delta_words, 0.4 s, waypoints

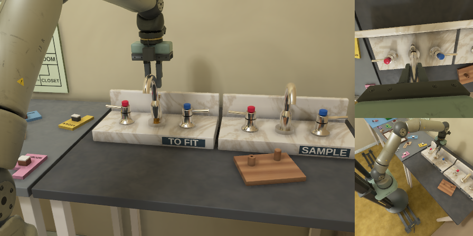R -76 289 950, 1 100 0, 98 -1 -20, 19. Base. Camera 460, -1 39 92, 100 3 0

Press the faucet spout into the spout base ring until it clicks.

R down 16 tipaway 0 close 19 B500500500
